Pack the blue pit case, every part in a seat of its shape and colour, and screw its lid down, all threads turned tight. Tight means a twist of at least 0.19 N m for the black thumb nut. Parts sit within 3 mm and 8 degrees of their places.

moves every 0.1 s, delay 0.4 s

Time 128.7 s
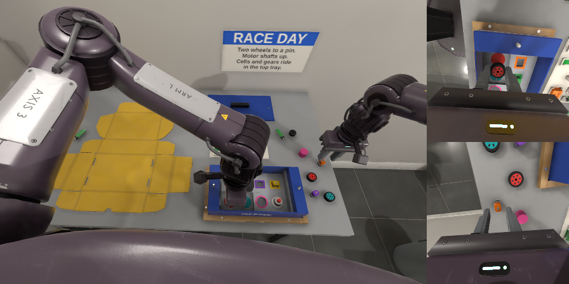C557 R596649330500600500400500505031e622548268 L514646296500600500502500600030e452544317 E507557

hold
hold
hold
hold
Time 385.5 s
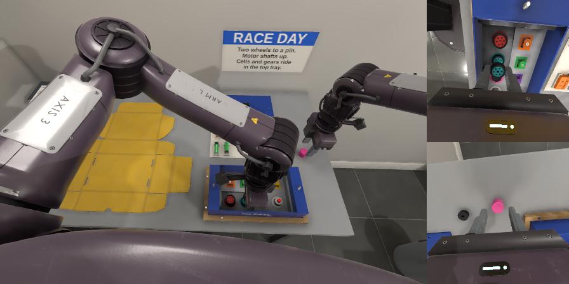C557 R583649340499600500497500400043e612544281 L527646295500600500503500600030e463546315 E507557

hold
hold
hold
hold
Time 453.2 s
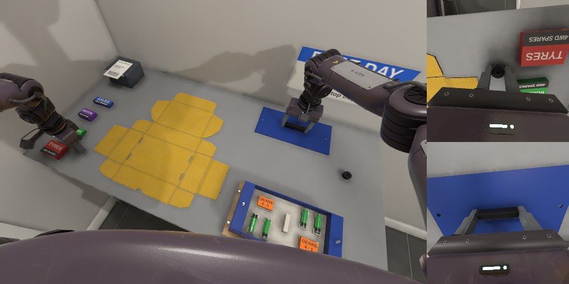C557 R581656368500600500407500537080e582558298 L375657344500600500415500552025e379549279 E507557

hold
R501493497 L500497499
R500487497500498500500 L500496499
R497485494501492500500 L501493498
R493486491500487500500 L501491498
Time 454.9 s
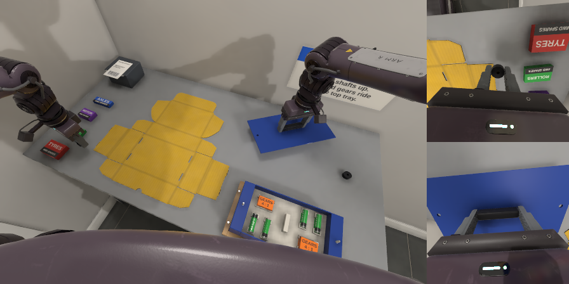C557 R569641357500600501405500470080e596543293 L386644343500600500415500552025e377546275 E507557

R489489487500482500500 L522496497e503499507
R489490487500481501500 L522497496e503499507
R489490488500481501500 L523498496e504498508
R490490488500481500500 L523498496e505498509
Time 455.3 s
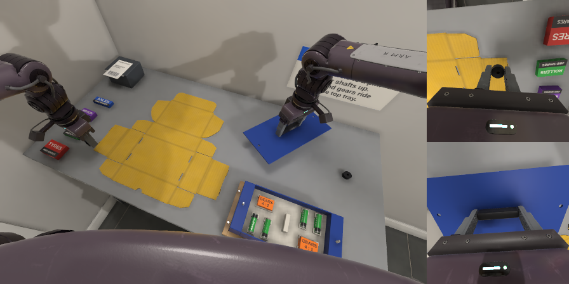C557 R564637352500600500417500444080e597538291 L396642342500600500415500552025e377545275 E507557

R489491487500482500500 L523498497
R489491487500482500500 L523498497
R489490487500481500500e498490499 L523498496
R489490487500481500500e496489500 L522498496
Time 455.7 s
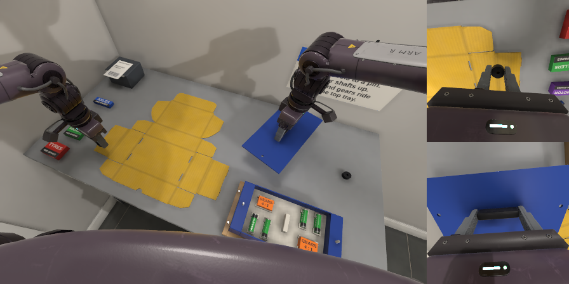C557 R559633346500600500440500420080e598535290 L406642340500600500415500552025e378545278 E507557

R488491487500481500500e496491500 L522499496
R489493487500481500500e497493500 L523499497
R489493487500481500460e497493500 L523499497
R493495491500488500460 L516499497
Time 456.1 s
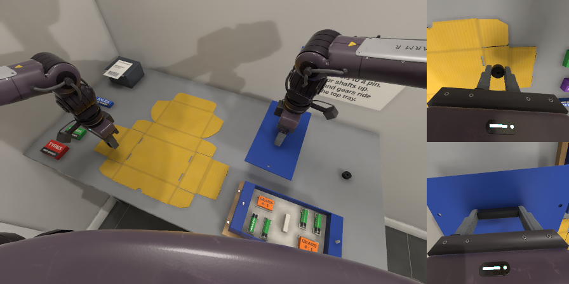C557 R554629342500600500462500407080e598530289 L415641339500600500415500552025e380544281 E507557

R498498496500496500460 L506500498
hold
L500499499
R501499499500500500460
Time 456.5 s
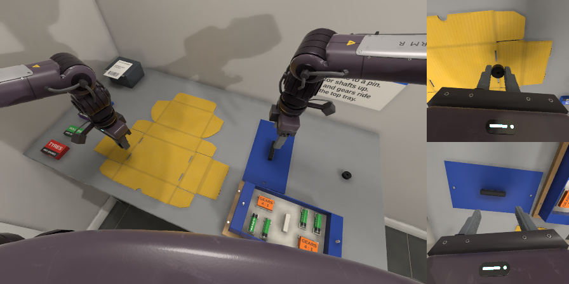C557 R550626337500600500487500401070e597527288 L424642339500600500415500552025e382544285 E507557

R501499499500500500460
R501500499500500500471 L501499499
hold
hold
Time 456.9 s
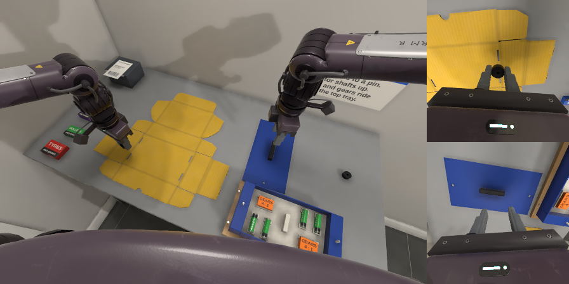C557 R549626337500600500488500401030e597527289 L424642339500600500415500552025e382544285 E507557

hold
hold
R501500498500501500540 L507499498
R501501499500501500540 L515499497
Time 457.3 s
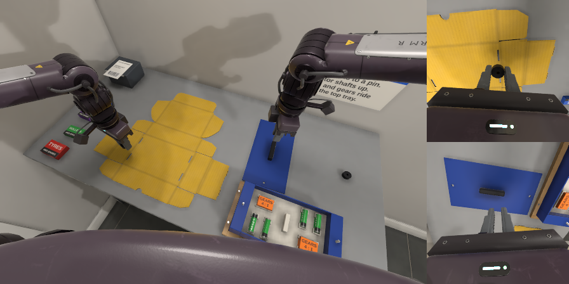C557 R549626337500600500488500401000e597527289 L424642339500600500415500552025e382544285 E507557

R502503500500502500540 L528500496
R503505501500503500540 L540501495
R504507501500504500540 L547501494
R505509502501505501540 L550501493e525501527
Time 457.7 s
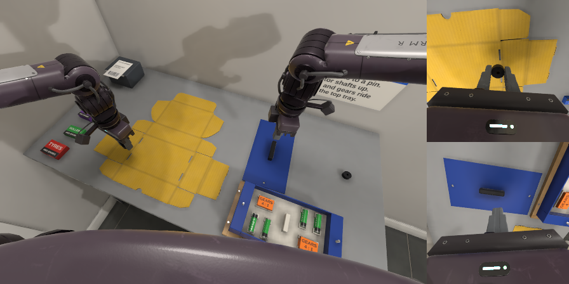C557 R549627337501600500486500401000e597527289 L428642338500600500415500552025e383544286 E507557

R505511502501506501540 L552501493e528498528
R505512502500507500540 L552501493
R505512503500507500540 L552501493
R505512503500506500533 L551501493
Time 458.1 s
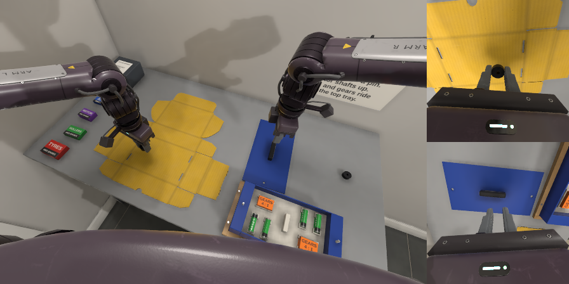C557 R551631338500600500480500402040e597529289 L449643336499600500415500552025e392545296 E507557

R504509502500505500500 L550501493
R503507501500504500500 L548501493e539503520
R502505500501503500500 L539501494
R501503500501503500500 L529500496501500499500
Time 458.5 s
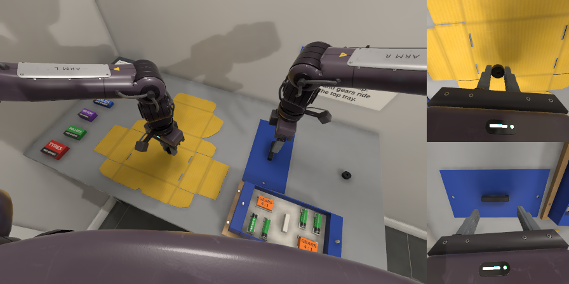C557 R553636340500600500471500404091e597533290 L468644334499600500415500552025e406546307 E507557

R500501499 L516500497
R499500499 L507499499
L502499499
hold
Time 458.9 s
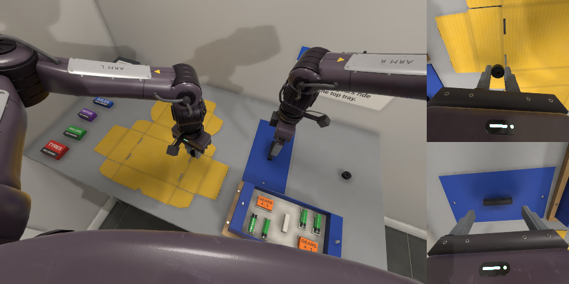C557 R553639341500600500465500406095e597535290 L487644331500600500415500552025e420548314 E507557

hold
hold
hold
L499500499
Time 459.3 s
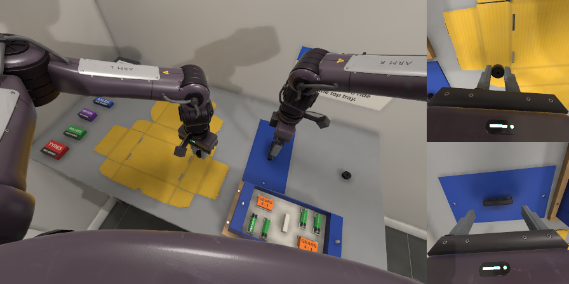C557 R553639341500600500465500406095e597535290 L488644331500600500415500552025e422548314 E507557

R499499500 L498500500
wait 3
R500505499
R500511499
R500520499
R499528499
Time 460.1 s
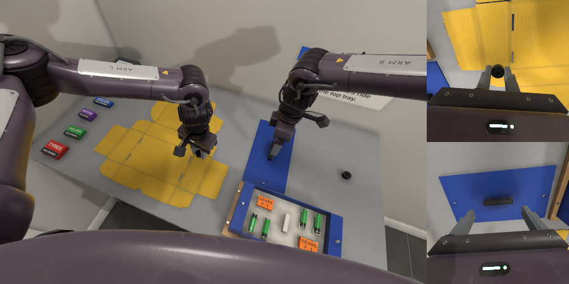C557 R553639341500600500465500406095e597535291 L488645331500600500415500552025e421548314 E507557

R499528499
R500522499500500500500e492510506
R500515498e492506505
R499510499e496508503
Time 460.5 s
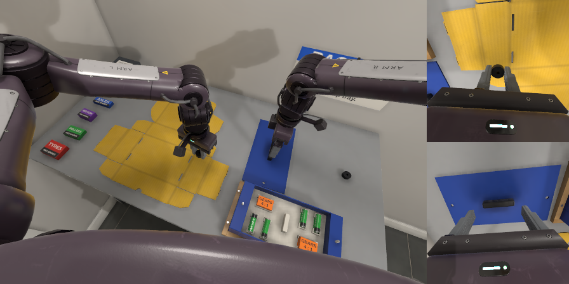C557 R553648341500600500465500406095e595540292 L488644332500600500415500552025e421548314 E507557

R500505499e496506502
Re499502501
hold
R500499498500500500460
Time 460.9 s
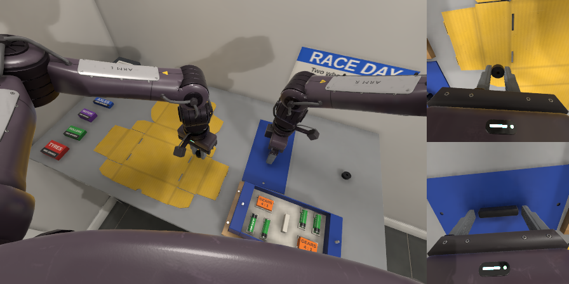C557 R553655341500600500466500406095e593544294 L487645331500600500415500552025e421548314 E507557

R500499499500500500460
R500499499500500500460
hold
R499499499500500500460
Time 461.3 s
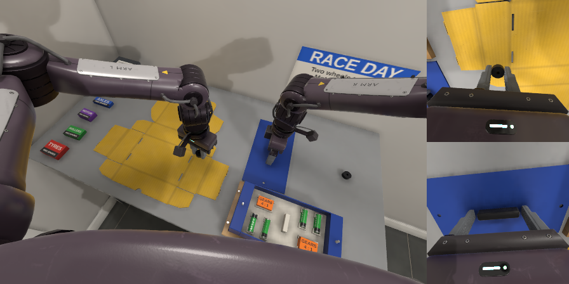C557 R553656341500600500465500406095e594544294 L488644331500600500415500552025e421548314 E507557

R499499499500500500490
R499499499500500500490
R500499499500500500490
hold
